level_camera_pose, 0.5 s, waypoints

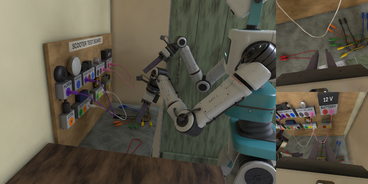R 55 275 1185, -74 67 -5, 16 25 95, 26. L 24 473 962, -33 94 12, 27 -3 96, 29. Base. Camera 1320, 1 33 95, 100 -3 0
R514569546426567495516525595026 L506618490467594512527497596029 B500500500

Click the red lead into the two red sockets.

L505635481470595509528500596029
